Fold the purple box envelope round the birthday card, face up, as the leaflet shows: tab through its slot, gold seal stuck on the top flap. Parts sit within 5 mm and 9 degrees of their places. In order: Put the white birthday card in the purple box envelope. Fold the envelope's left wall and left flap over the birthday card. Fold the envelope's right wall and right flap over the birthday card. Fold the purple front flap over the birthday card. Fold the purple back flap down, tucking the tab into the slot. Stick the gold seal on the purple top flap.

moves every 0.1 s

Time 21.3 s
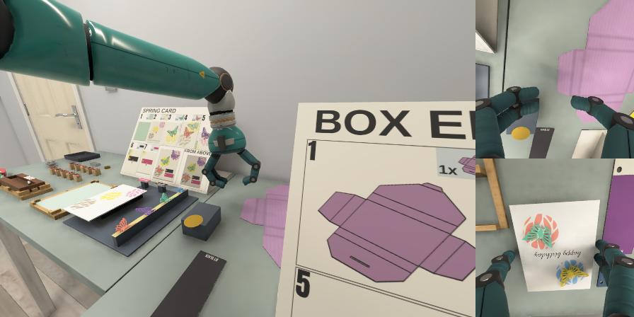C517 R626559300500600500407500537125t500428645i512570647m488570647e637457241 L495547342517599497597483481043t500531629i512471630m488471630e440480285

hold
Rt500509500i500491500m500491500
Rt500513500i500488500m500488500
Rt500512500i500488500m500488500
Rt500507500i500496500m500496500
Rt500496500i500499500
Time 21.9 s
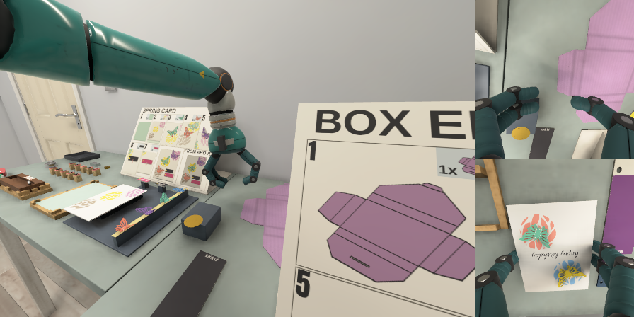C517 R626559300500600500407500537104t500439645i512560646m488560646e637457241 L495547342517599497597483481043t500531629i512471630m488471630e440480285

Rt500499502i500497501m500497501
Rt500504502i500494501m500494501
hold
Rt500508500i500493500m500493500
hold
Rt500508501i500493501m500493501
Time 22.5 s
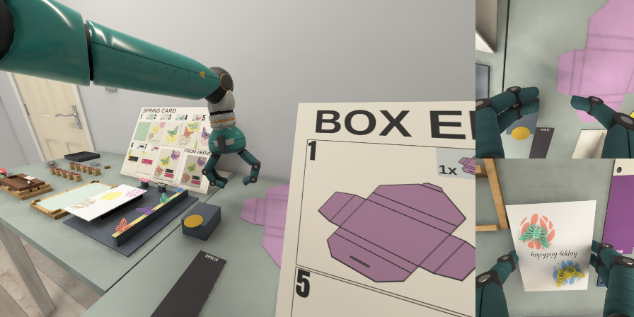C517 R626559300500600500407500537102t500437646i512557647m488557647e637457241 L495547342517599497597483481043t500531629i512471630m488471630e440480285

Ri500494501m500494501
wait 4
R500497500
R500493500
R499486500
R496481502
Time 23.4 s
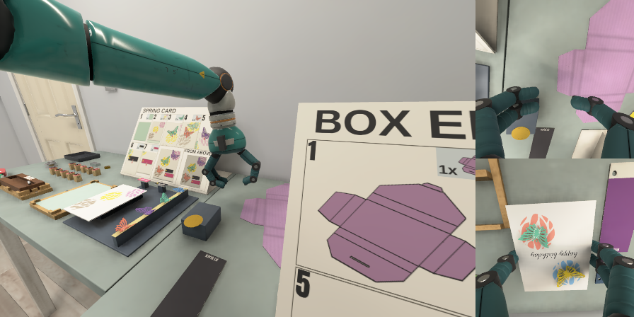C517 R626557300500600500407500537102t500437646i512557647m488557647e637455239 L495547342517599497597483481043t500531629i512471630m488471630e440480285

R490479504
R485479506
R484480507
R485483506
R489488505
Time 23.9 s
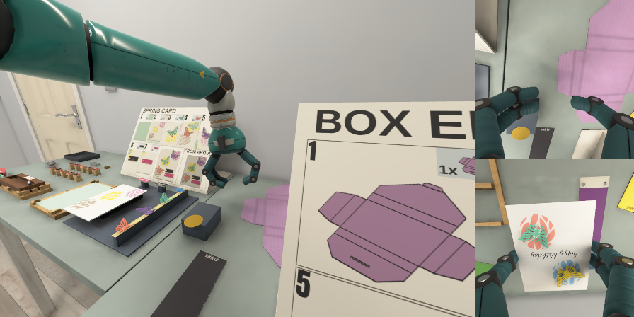C517 R619545303500600500407500537102t500437646i512557647m488557647e637453239 L495547342517599497597483481043t500531629i512471630m488471630e440480285

R493493503
R497496502
R499499501
R500500500
hold
R499500500
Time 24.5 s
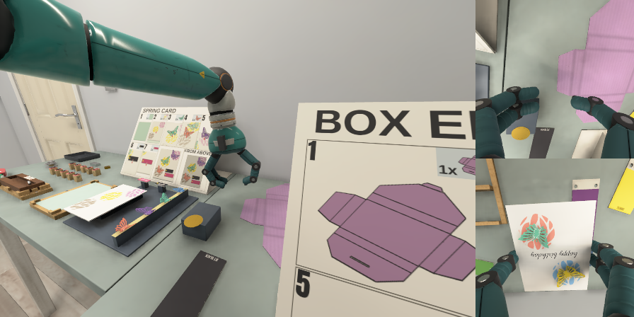C517 R617543304500600500407500537102t500437646i512557647m488557647e637453239 L495547342517599497597483481043t500531629i512471630m488471630e440480285

R494501502500496500500
R488501505500492500500
R480501508500488500500
R474501511500484500500
R472502512500483500500e495507520
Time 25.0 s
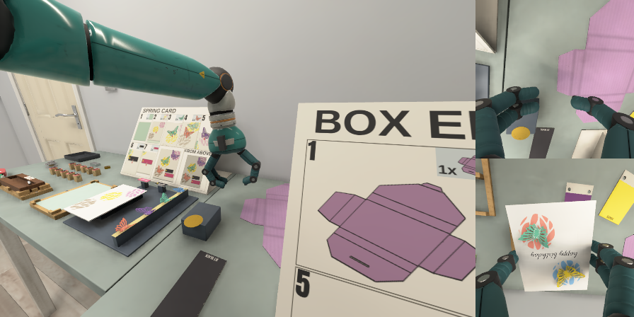C517 R609544307500600500402500520102t500437646i512557647m488557647e636455244 L495547342517599497597483481043t500531629i512471630m488471630e440480285

R471502512500483500500
R471502512500482500500
R471503512500482500500
R472502512500483500500
R472501512500483500500
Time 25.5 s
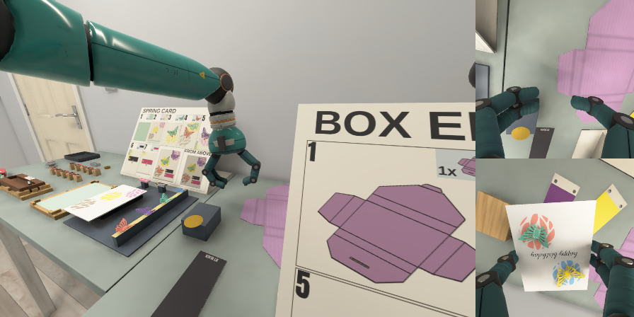C517 R594545313500600500401500490102t500437646i512557647m488557647e632461256 L495547342517599497597483481043t500531629i512471630m488471630e440480285

R472501512500482500500
R471502512501482500500
R472503511501483500500
R472502511500483500500
R472501512500482500500e484506522
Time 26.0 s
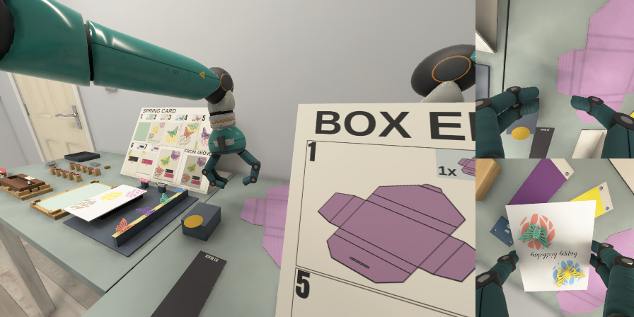C517 R579546319500600500410500457102t500437646i512557647m488557647e625466267 L495547342517599497597483481043t500531629i512471630m488471630e441480285

R471502512500482500500e483505521
R471502512500483500500
R472501512501483500500
R472502511501483500500
R472502512500482500500
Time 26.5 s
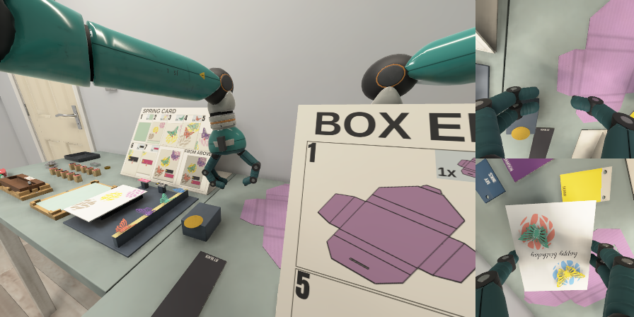C517 R561547327500600500431500427102t500437646i512557647m488557647e615470278 L495547342517599497597483481043t500531629i512471630m488471630e441480285

R471502512500482500500
R471502512500483500500
R472502512501483500500
R472502511501483500500
R474501510500484500500
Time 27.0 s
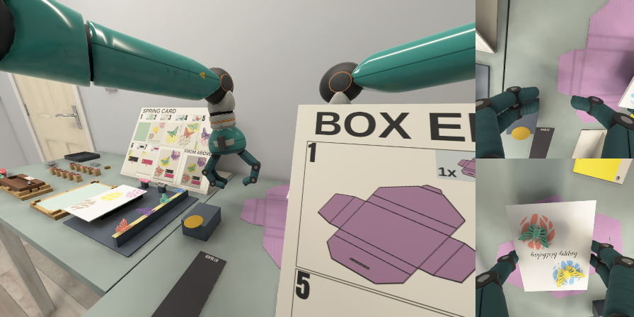C517 R546549333500600500460500409102t500437646i512557647m488557647e602474287 L495547342517599497597483481043t500531629i512471630m488471630e441480285

R477501509500486500500e479501512
R482501508500489500500
R486501506501491500500
R490501504501494500500
R494501502500496500500
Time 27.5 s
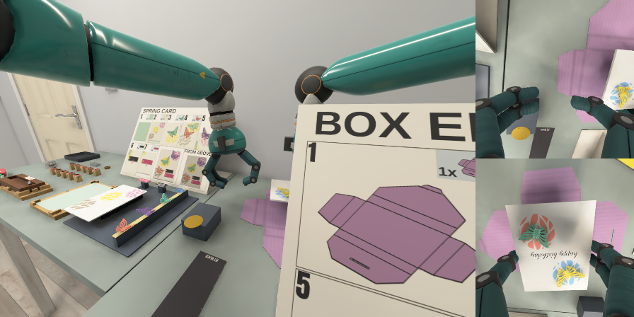C517 R536549337500600501479501402102t500437646i512557647m488557647e594475292 L495547342517599497597483481043t500531629i512471630m488471630e441480285

hold
hold
hold
R500506500500500502500
R499512500501499504500
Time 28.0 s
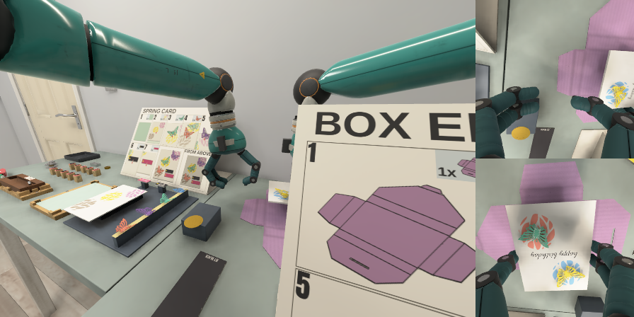C517 R535551337498600500481500402102t500437646i512557647m488557647e593476292 L495547342517599497597483481043t500531629i512471630m488471630e441480285

R499518499501498505500
R498521499501498505500
R499520499501499504500
R499516500
R499511500
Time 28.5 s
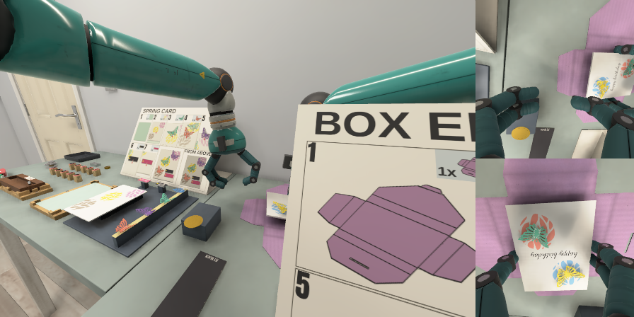C517 R534561337492600502483500401102t500437646i512557647m488557647e595482290 L495547342517599497597483481043t500531629i512471630m488471630e441480285

R500507500t500506501i500495501m500495501
R500503500t500502500i500498500m500498500
Rt500499500i500501500m500501500
Rt500498500i500502500m500502500
Rt500497500i500504500m500503500
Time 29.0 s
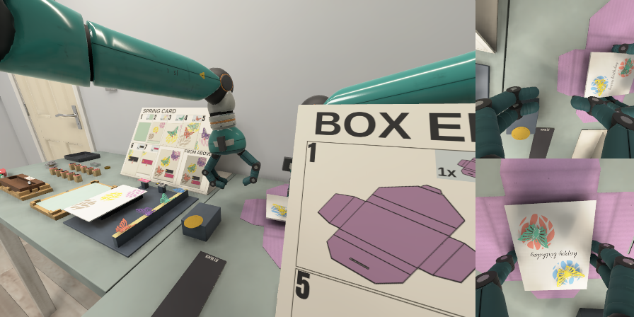C517 R534562337491600501483500401106t500435646i512558646m488559647e595483290 L495547342517599497597483481043t500531629i512471630m488471630e441480285

Rt500496500i500505500m500504500
Rt500494500i500511500m500509500
Rt500497500i500512500
Ri500511499
Rt500501500
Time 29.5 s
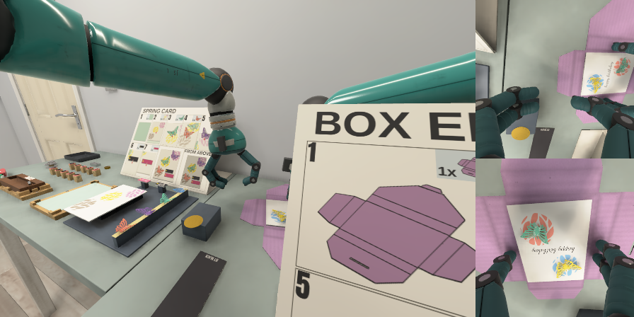C517 R534562336492600501483500401123t500430646i512572646m488568647e595483290 L495547342517599497597483481043t500531629i512471630m488471630e441480285

hold
Ri500501500
Ri500499500
hold
Ri500497501
Ri500497501
R500498500t500504500i500494501m500496500
R500491501t500512500i500487501m500488500
R500484503i500488500m500488500
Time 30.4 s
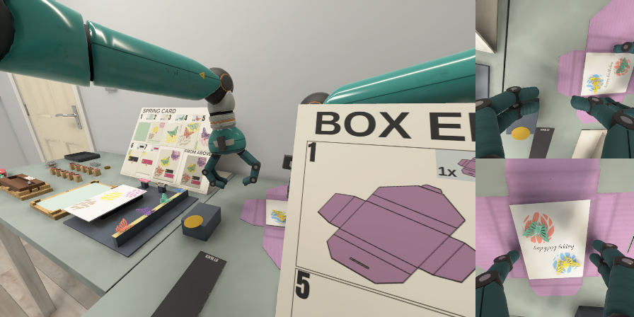C517 R534559337492600502483500401106t500438646i512563647m488561647e595482290 L495547342517599497597483481043t500531629i512471630m488471630e441480285

R502486507t500508500i500489500m500489500
R503493512499500499500t500505500i500489500m500489500
R503497515499500498500t500504500i500489500m500490500
R503499515499499498500t500505500i500491500m500495500e488497506 L501501500
R503500515499500498500t500507500i500496500m500496500 L503503499
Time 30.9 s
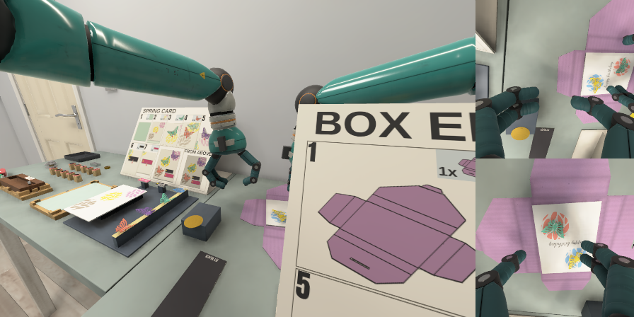C517 R536557344494600500484499401084t500447646i512548647m488548647e591480292 L496547342517598497597483481043t500531629i512471630m488471630e441480285

R503499516t500501500i500499500m500499500 L507507498
R503500517499500498500t500501500i500496500m500495500 L510511497500499500500
R504501517t500501500i500498500m500499500 L513515496
R503502516500500498500t500505500 L512517497
R503502514500500498500i500498500m500498500 L511517497
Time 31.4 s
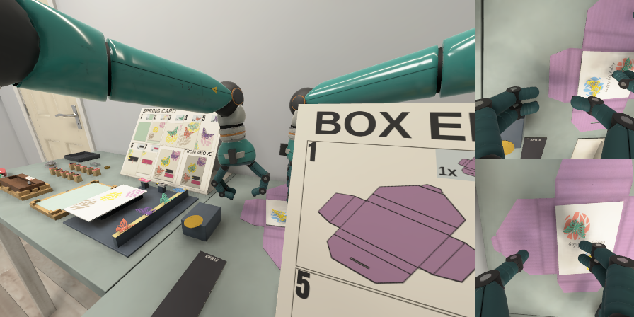C517 R538557353497600498483498401077t500451646i512545647m488545647e583481295 L502554340517599497597483482043t500531629i512471630m488471630e445484285

R502503511i500501500m500501500 L508517498
R502505509500500499500t500502500i500498500m500498500 L506517499
R502507509t500501500i500501500m500501500 L504516500
R502508509500500499500 L503514499
R501509506 L501511500
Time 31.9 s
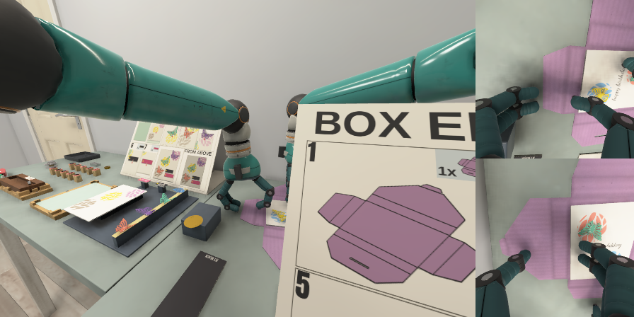C517 R539560358499600498483497401074t500454646i512545647m488545647e576483296 L504563339517598497597483482043t500531629i512471630m488471630e451488283

R500509503 L500509500
R501506501 L500506500
R500505500 L500504500
R500505500
hold
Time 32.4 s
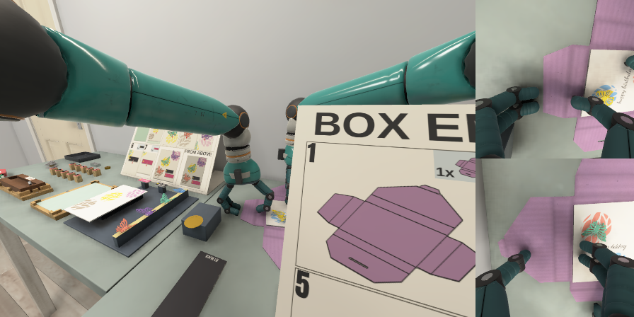C517 R539562358499600497483497401075t500454646i512546646m488545647e574485296 L504565339517599497597483482042t500531629i512471630m488471630e452490283

Li500499501m500499501
hold
Rm500501500 Lm500498501
Ri500499501 Li500498501
hold
R500505500 L504501500
R500506500 L507501499
L509500498i500499501m500499501
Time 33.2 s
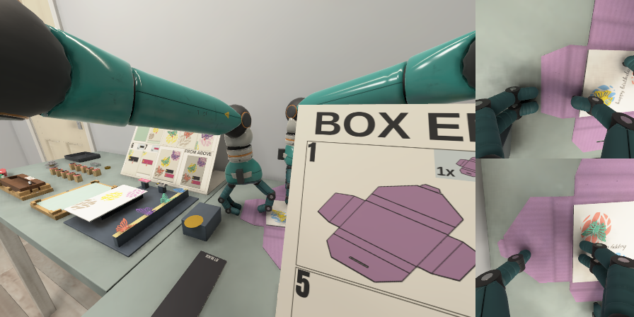C517 R539562358499600497483497401075t500454646i512546646m488545646e573485297 L505565339516599497597483482044t500531629i512470630m488470630e453490283

L508500498
L506500499m500499501
L505499499500501499500i500501501m500501501
Rm500502501 L504497499
L503495500i500503500m500503500
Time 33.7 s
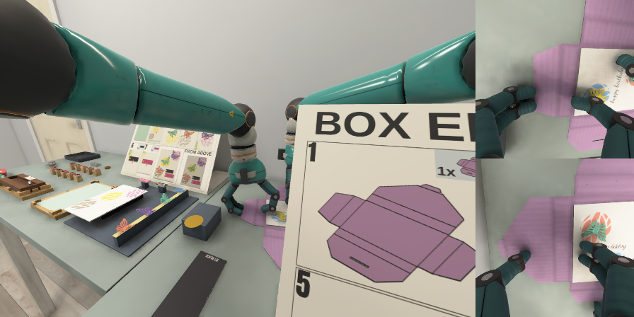C517 R539562358499600496484496401075t500454646i512546646m488545646e573485297 L507564339517599497597483481047t500531629i512467632m488467632e454489283

L504491500i500504499m500504499
Rm500502500 L506487499i500505499m500505499
L509486498i500506498m500506499
R500506500i500498501 L513486497
R500506500 L516489497i500507498m500507498
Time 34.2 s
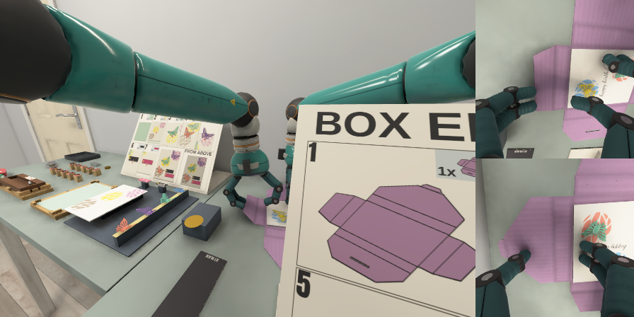C517 R539562358499600497484497401075t500454646i512546646m488546647e574485297 L509558338517599497597483481046t500531629i512468631m488468632e454486284

L518493496i500507498m500507498
L517498497i500501500
L516502497i500498500
L513505498499500499500
Rm500500501 L510507498499500498500i500496501m500500501
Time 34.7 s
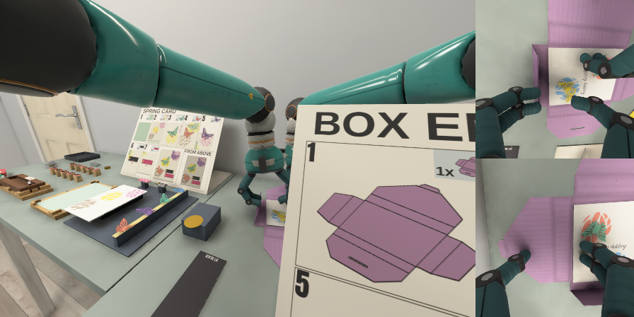C517 R539562358499600497484497401075t500454646i512546647m488547647e573485297 L517557337517598497597483481040t500531629i512474629m488474629e461486283

Rm500499500 L507507499500500498500i500495502m500498501
L505507500500500498500
Ri500498501 L502505500i500498501m500495502
L499503501
L492501503500500501500i500501500m500496501
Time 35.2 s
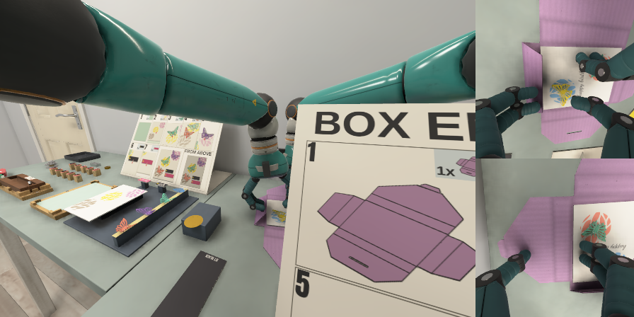C517 R539562358499600496484496401075t500454646i512546647m488546647e573485297 L520559336520598496596480481043t500531629i512469631m488472631e462487282

Rm500499500 L486501503500500502500
L485505503
L488509503500500501500
L492510503m500501500
L496511502
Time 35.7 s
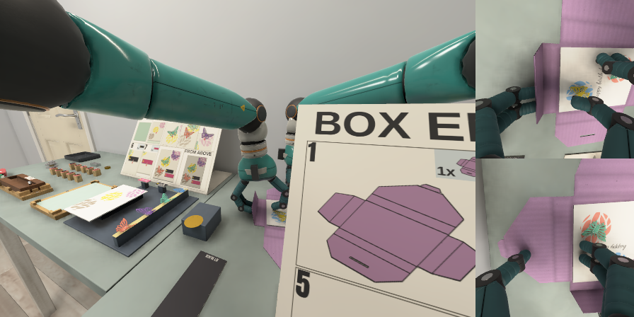C517 R539562358499600497484497401075t500454646i512546647m488546647e573485297 L513562338517598497597482481044t500531629i512470631m488470631e458488283

L499509501
L501505500
L501502501
hold
Ri500497501
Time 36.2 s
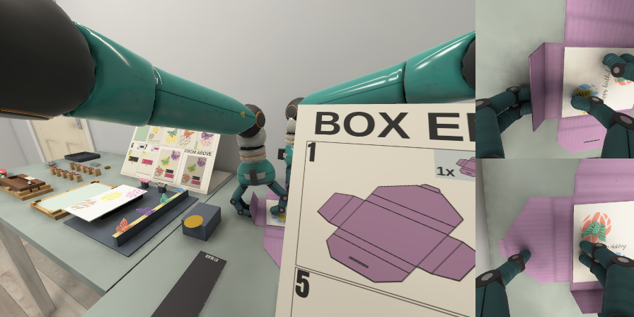C517 R539562358499600497484497401075t500454646i512546647m488546647e573485297 L513565338517598496597482481043t500531629i512470631m488471631e459490282

hold
L501501500
L504501500
L506501500
L507501499500499500500
L508500499
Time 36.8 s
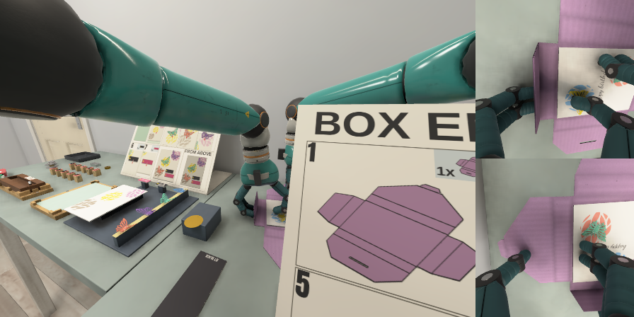C517 R539562358499600497484497401075t500454646i512546647m488546647e573485297 L515565337517598497597482482043t500531629i512470631m488470631e461490281

L506500500
hold
L502498500i500502499
L503495500m500502499
L504493500
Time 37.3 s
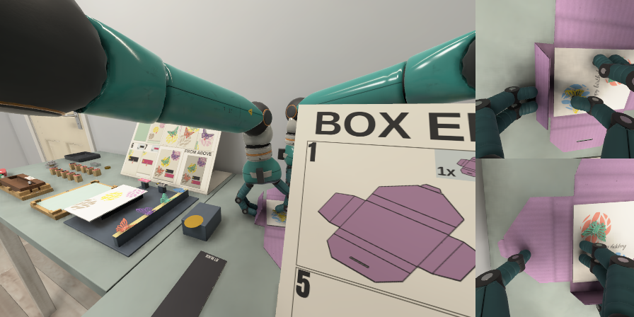C517 R539562358499600497484496401075t500454646i512546647m488546647e573485297 L516563337517598497597483482045t500531629i512469631m488469631e463489281

L505492499i500503499
L507492499m500503499
L509492499
L512494498500500499500i500504499m500504499
L513497497499500498500
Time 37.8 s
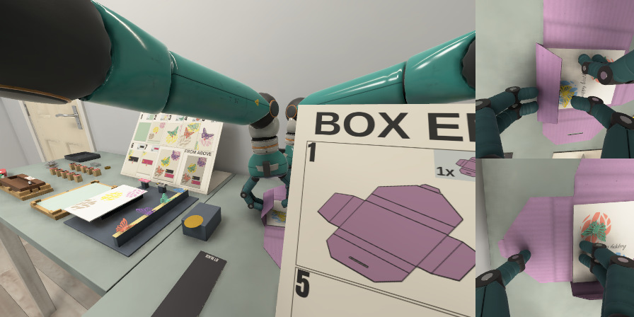C517 R539562358499600497484497401075t500454646i512546647m488546647e573485297 L520559337518598497597482482043t500531629i512471630m488471630e464487282

L512501497499501497500
L510504498499501496500
L509506499499500495500
L507507499499500496500m500500501
L505506500499500497500i500500501
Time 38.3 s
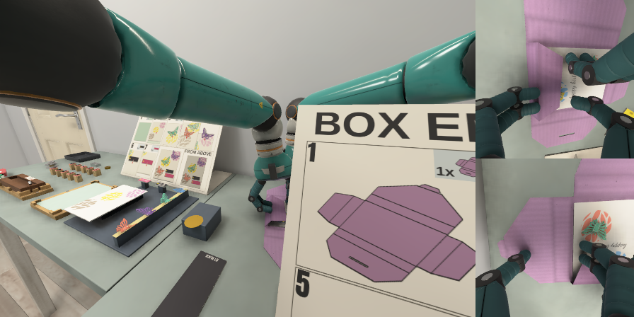C517 R539562358500600497484497401075t500454646i512545647m488546647e573485297 L524560336524597495595476482041t500531629i512473629m488473629e467488281

Li500499502m500499502
L503505500m500498502
Li500498502
Li500498503m500498503
Lm500498503
R499505501 L501504500i500498503m500498503
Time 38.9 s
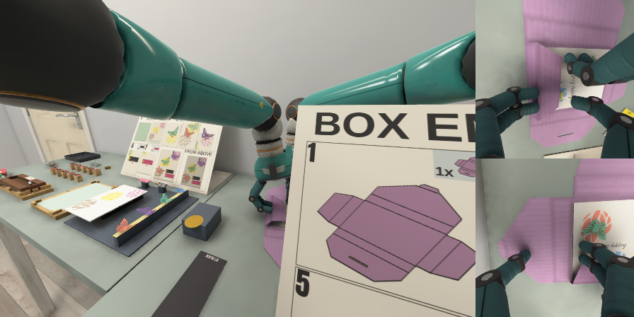C517 R539562358500600497484497401074t500454646i512545647m488545647e573485297 L525560336525597495595475482042t500531629i512472629m488472629e467488280

R500501501 L499499500500500501500i500498503m500497503
R500495500501501500500t500503498i500495496m500496496 L497493500501500503500i500498503
R504491499501503500500t500508492i500488486m500488486 L494489501501500504500i500498502
R508488497501506501500t500511486i500489484m500487484 L492486501501500503500m500499500
R511490494500508501500t500511486i500491489m500490489 L495486500501500503500i500501499m500501499
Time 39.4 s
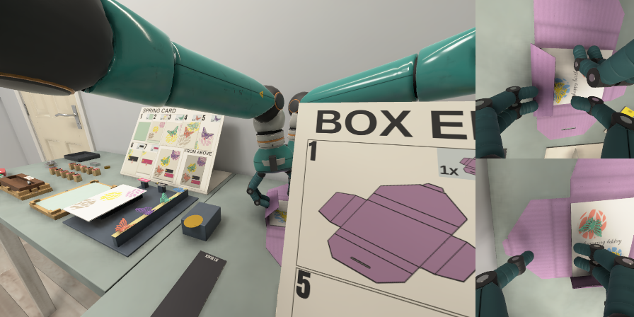C517 R541558358499600497479497402054t500462639i512533635m488534635e578483296 L523555336520598497596480482044t500531629i512469633m488469632e464485282

R512493493499509501500t500508491i500498495m500497495 L499487499500499503500t500504503i500495503m500496503
R513495494499511501500t500504500i500501501m500501501e517493496 L498490496499494502500t500507509i500487514m500487514
R512497493499513501500t500498505i500499499m500498499 L496493492499489502500t500518515i500486512m500487513
R508498494499512501500t500496503m500499500 L494495490499486502500
R506500495499510501500t500501497 L495495490499484501500t500510507i500493503m500493503
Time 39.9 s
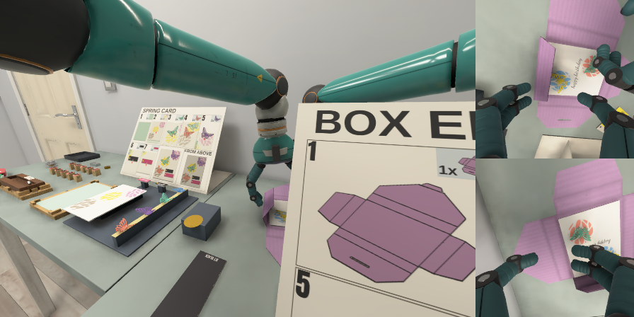C517 R547555354497600497459496409046t500467634i512530631m488530631e587480294 L521549333516599499599484496073t500546643i512456645m488456645e458481284

R505502495499510501500t500501496i500500499m500498499 L496497491499484501500m500495502
R505502495499510501500t500502496i500500501m500500499 L498499492498485501500
R505502496499509501500t500500499i500499500m500499499 L500500494498487501500t500501499
R505502496499509501500t500502500i500497500m500498500 L501501495499489501500
R505502495499510501500t500501500i500499500m500501501 L502501495499490501500
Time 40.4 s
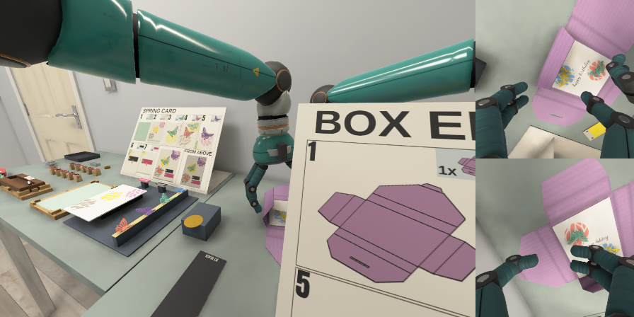C517 R550555352494600497443494418043t500469630i512529631m488528630e591480292 L520548329514599501596486523082t500550645i512451646m488451647e453480285

R505501495499510501500i500501500 L502501496499489501500
R505502495499509501500 L503502494499487501500
R504502495499509501500i500501500 L504502493499484502500
R505501496499510501500 L504502493499482502500
R505501496499510501500 L504501492499481502500
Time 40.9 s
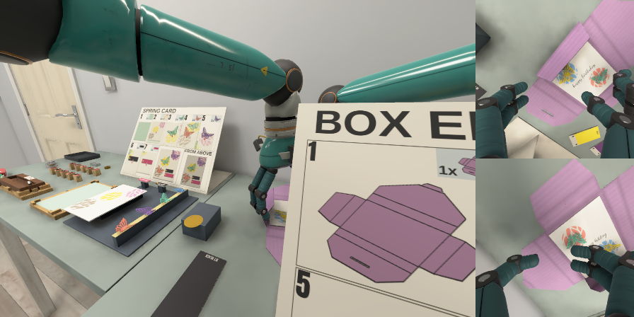C517 R552555349492600497429492430043t500470630i512529631m488529631e596480290 L522549326511599502587490548083t500551645i512451646m488451647e454479285

R504502495499509501500 L503501492499481502500
R505501496499509501500 L503501493499482502500
R506501496499510501500 L503502494499485501500
R505502495499510501500e508496496 L503502495499488501500
R505502495500509501500 L502502496499490501500
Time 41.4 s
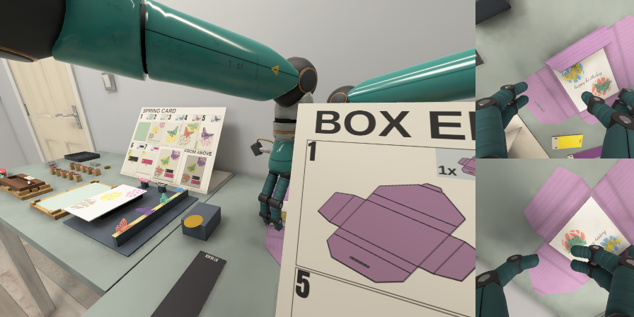C517 R555556347490599497417490445043t500470630i512529631m488530631e600479288 L524549322507600503568493573083t500551645i512451646m488451647e456479285

R504500496500509501500 L502501496500490501500
R505501495499510501500 L502504494500487501500
R505501495499510501500 L502508493499484501500
R505501496499509501500 L502511492498483502500
R505501496499509501500 L501512492499482502500
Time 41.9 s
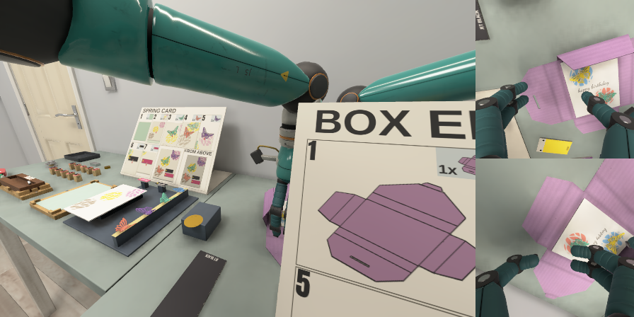C517 R558556344488599498409488461043t500470630i512529631m488530631e605479285 L525552319503600502547496588083t500551645i512451646m488451647e458480284

R505501495499510501500 L501512492499482502500
R505501495499510501500 L501512492499483501500
R505501496499509501500 L501511494499486501500
R505501496499509501500 L500511497500491501500
R504501496500510501500 L500510499500496500500
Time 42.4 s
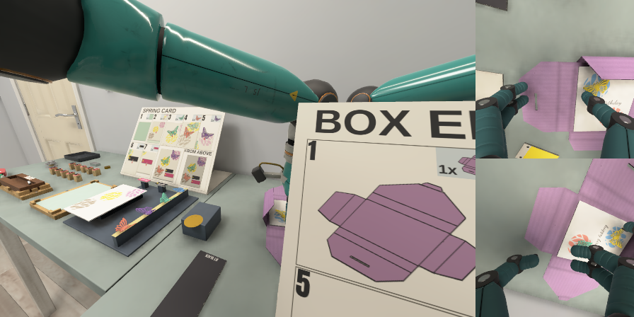C517 R560556342485599499403486478043t500470630i512529631m488530631e609478283 L525558316500600502520498598083t500551645i512451646m488451647e460483283

R505502495500510500500 L500508499
R507505493499513501500 L500507499
R509508493498516502500 L500508499499500501500t500499501
R510511493498516502500 L500508500
R509514493499515501500
